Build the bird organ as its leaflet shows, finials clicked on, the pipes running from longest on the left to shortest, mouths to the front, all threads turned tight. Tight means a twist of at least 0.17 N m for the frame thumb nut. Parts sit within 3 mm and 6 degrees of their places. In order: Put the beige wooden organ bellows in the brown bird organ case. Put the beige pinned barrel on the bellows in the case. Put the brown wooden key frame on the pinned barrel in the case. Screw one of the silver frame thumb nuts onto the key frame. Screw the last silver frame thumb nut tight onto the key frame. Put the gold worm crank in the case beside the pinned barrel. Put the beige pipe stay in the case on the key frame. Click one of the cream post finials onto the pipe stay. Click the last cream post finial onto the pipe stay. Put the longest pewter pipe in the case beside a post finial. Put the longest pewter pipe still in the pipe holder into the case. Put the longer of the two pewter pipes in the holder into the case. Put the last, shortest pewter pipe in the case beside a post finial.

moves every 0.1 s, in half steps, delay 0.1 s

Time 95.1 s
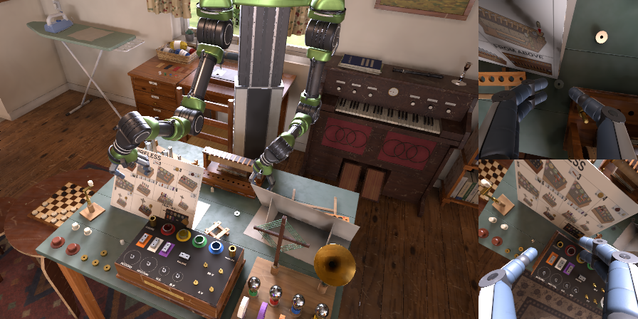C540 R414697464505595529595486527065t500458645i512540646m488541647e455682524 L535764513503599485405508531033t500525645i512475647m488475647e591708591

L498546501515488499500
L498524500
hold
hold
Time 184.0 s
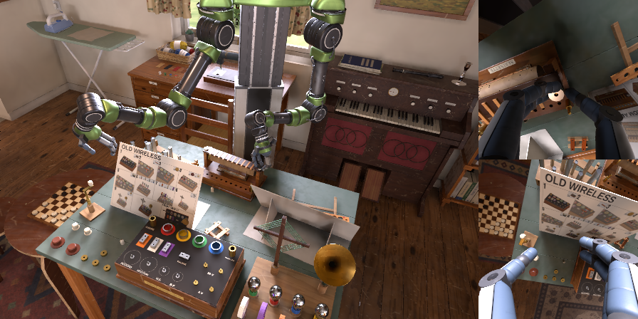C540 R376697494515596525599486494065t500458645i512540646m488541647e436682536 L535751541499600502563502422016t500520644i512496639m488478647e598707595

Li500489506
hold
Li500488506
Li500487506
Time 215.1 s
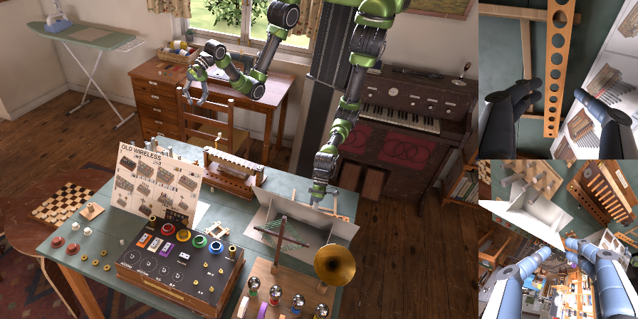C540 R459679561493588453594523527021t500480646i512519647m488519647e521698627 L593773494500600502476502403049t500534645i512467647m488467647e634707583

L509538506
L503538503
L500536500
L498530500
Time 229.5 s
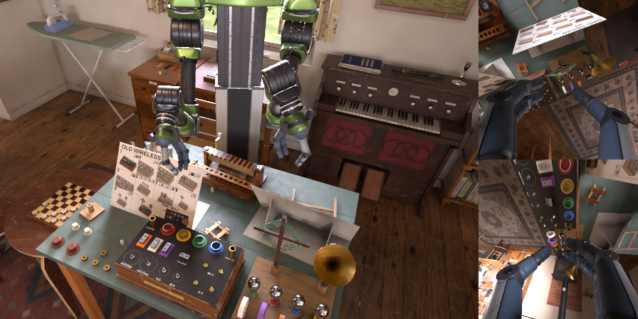C540 R457679452530588463543522587021t500480646i512519647m488519647e452700546 L544652437506600497562495422044t500531645i512469647m488470647e545662508

hold
hold
hold
hold
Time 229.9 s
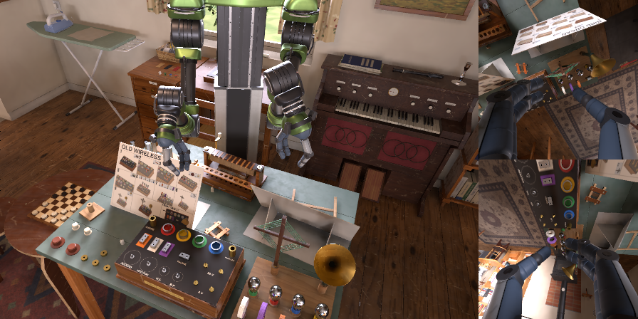C540 R458679451530588463543523587021t500480646i512519647m488519647e451700545 L546652436505600498563495422044t500531645i512469647m488470647e545662508

hold
hold
hold
hold
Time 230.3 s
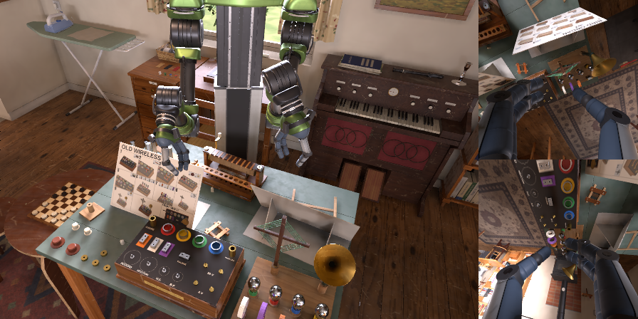C540 R457679451530588463543522587021t500480646i512519647m488519647e451700545 L544652437505600498563495422044t500531645i512469647m488470647e544662509

hold
hold
hold
R478524505503508503500
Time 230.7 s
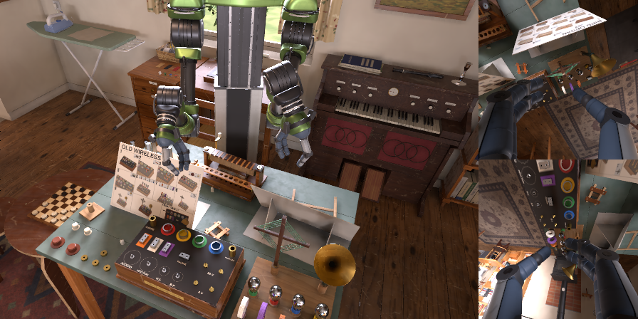C540 R457679451530588463543522587021t500480646i512519647m488519647e451700545 L545652437505600498563495422044t500531645i512469647m488470647e544662509

R453550505507518504500
R424578509511530507500
R403588510515538508500
R384592512517542508500
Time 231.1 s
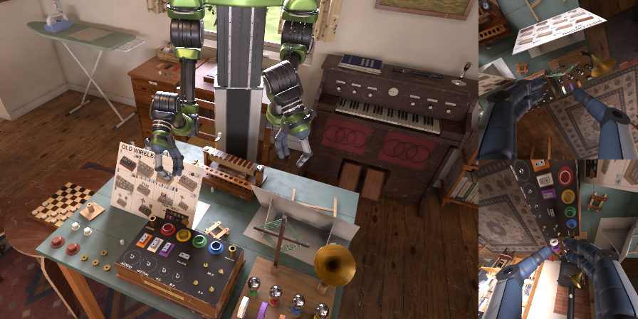C540 R449688452524590464552520583021t500480646i512519647m488519647e450701549 L545652437505600498563495422044t500531645i512469647m488470647e544662509

R376588510517544508500
R372586511517544506500
R372584511517544506500
R372586511519544505500
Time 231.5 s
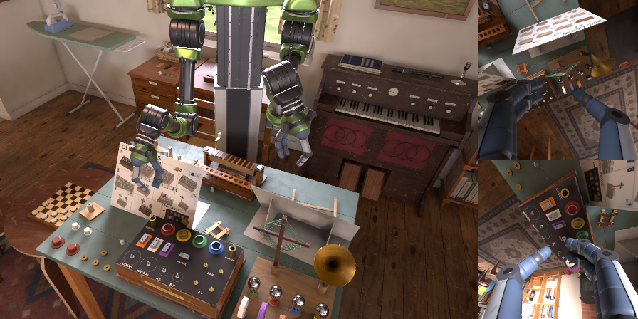C540 R427703453512594469571514569021t500480646i512519647m488519647e447703553 L545652437505600498563495422044t500531645i512469647m488470647e544662509

R376588510519542505500
R381596509518542502500
R389604509518544500500
R399616509518544500500
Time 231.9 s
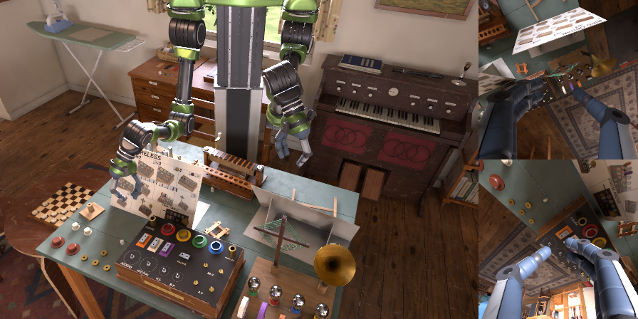C540 R405719455504597478586508550021t500480646i512519647m488519647e443702552 L544652437505600498563495422044t500531645i512469647m488470647e544662509

R412624508519544498500
R427632505519542498500
R441640505517542496500
R458642504517542496500
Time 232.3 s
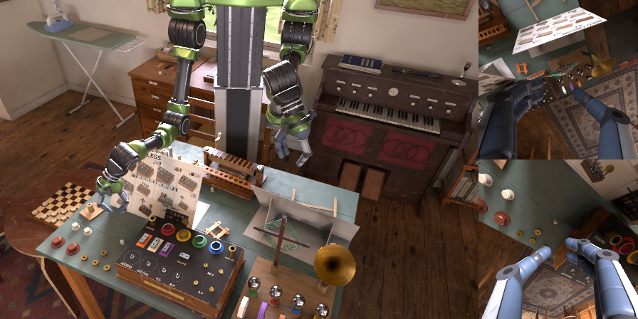C540 R390740456501599489596502527021t500480646i512519647m488519647e439700548 L544652437505600498563495422044t500531645i512469647m488470647e544662509

R470640503515540495500
R483628504514536495500
R491612502511532496500
R497586503507522497500
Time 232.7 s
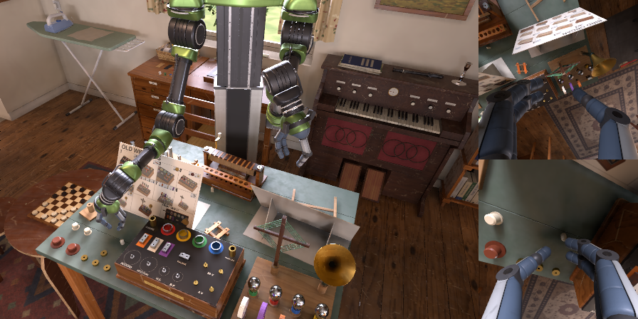C540 R385766456504600498600496502021t500480646i512519647m488519647e433693536 L544652437505600498563495422044t500531645i512469647m488470647e544662509

R501560502504512499500
R501534504
hold
hold
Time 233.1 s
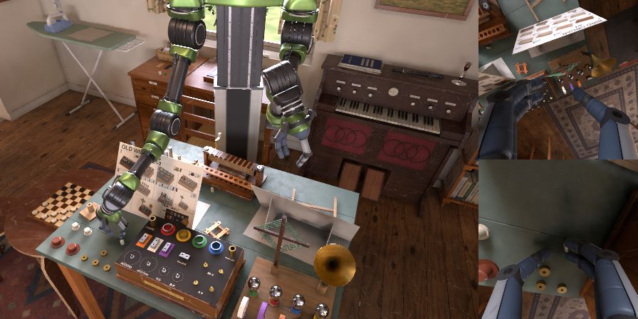C540 R384774456504600500600496496021t500480646i512519647m488519647e432690532 L544652437505600498563495422044t500531645i512469647m488470647e544662509

hold
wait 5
R503498505
R504496507
hold
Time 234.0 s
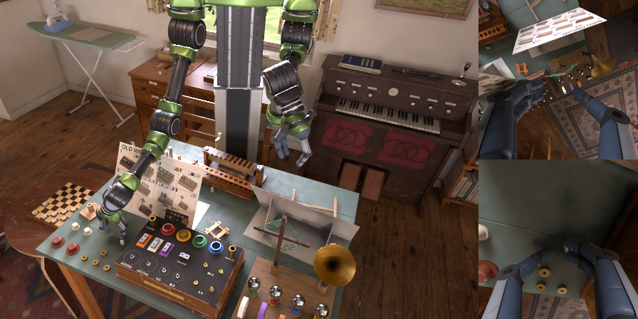C540 R384774457504600500600496497021t500480646i512519647m488519647e431690532 L544652437505600498563495422044t500531645i512469647m488470647e544662509

hold
hold
R502500499
R513508489
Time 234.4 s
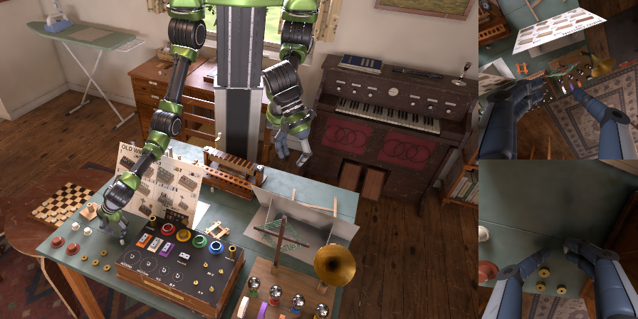C540 R385773457504600500600496497021t500480646i512519647m488519647e432691533 L544652437505600498563495422044t500531645i512469647m488470647e544662509

R524516479
R526526477
R521532482
R511534490
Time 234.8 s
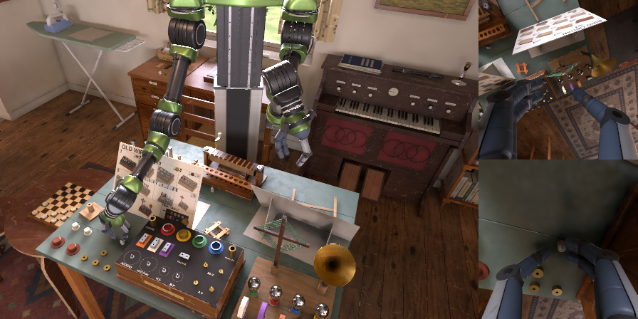C540 R388776454504600500600496497021t500480646i512519647m488519647e432688529 L544652437505600498563495422044t500531645i512469647m488470647e544662509

R505530497
R502520500
hold
hold
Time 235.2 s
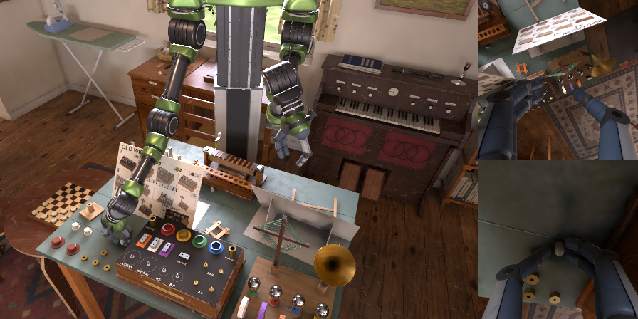C540 R389781453504600500600496497021t500480646i512519647m488519647e431684524 L544652437505600498563495422044t500531645i512469647m488470647e544662509

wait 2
Rt500506500i500494500m500495500
hold
Rt500506500i500493500m500495500
Rt500506500i500493500m500495500
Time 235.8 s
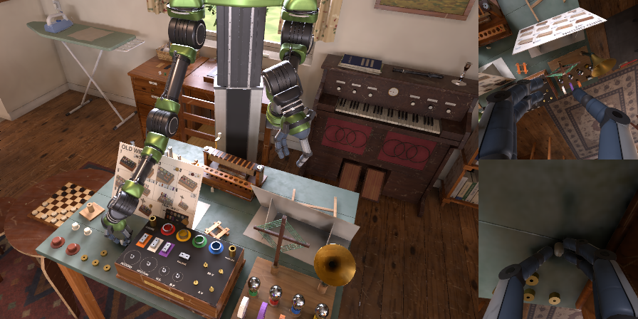C540 R389781453504600500600496497013t500484646i512515647m488515647e431683524 L544652437505600498563495422044t500531645i512469647m488470647e544662509

Rt500506500i500493500m500495500
Rt500501499i500498499m500495500
Rm500494500
Rt500506498i500494498m500498499
